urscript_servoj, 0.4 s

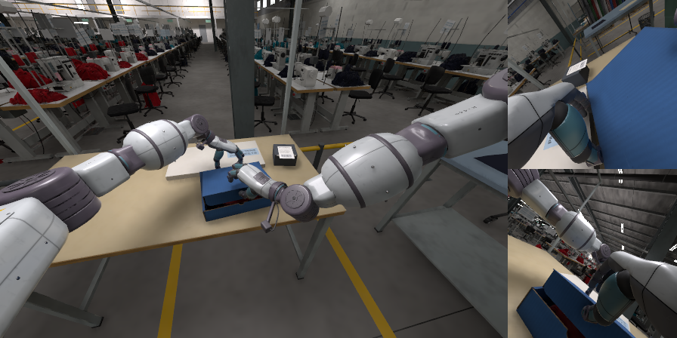R joints -45 133 41 132 151 54 -56, 660 -47 142, 57 35 -74, 63 40 67, 42, tips 22 26 154, 30 88 155, 6 88 154. L joints 104 20 -80 59 103 -61 -49, 888 -29 56, 0 0 -100, -18 98 0, 80, tips 20 -8 153, 29 -109 155, 6 -108 154. Torso joints 431. Base. Camera 222 -17 575, 76 -15 -63, -20 -98 0
servoj([-0.7818, 2.3279, 0.7135, 2.3064, 2.6321, 0.9375, -0.9700]) # right
rq_move(165) # right
set_thumb([0.022, 0.026, 0.154]) # right
set_index([0.030, 0.088, 0.155]) # right
set_middle([0.006, 0.088, 0.154]) # right
servoj([1.8072, 0.3421, -1.3910, 1.0350, 1.7959, -1.0642, -0.8503]) # left
rq_move(83) # left
set_thumb([0.020, -0.008, 0.153]) # left
set_index([0.029, -0.109, 0.155]) # left
set_middle([0.006, -0.108, 0.154]) # left
set_torso([0.431])
set_base([0.000, 0.000, 0.0000])

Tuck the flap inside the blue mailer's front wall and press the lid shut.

servoj([-0.7950, 2.3297, 0.7161, 2.2961, 2.6113, 0.9433, -0.9652]) # right
rq_move(200) # right
set_thumb([0.018, 0.034, 0.152]) # right
servoj([1.8073, 0.3442, -1.3934, 1.0424, 1.7937, -1.0639, -0.8457]) # left
rq_move(81) # left
set_thumb([0.025, -0.007, 0.153]) # left
set_index([0.031, -0.108, 0.155]) # left
set_middle([0.006, -0.107, 0.154]) # left
set_base([0.000, 0.000, -0.0002])
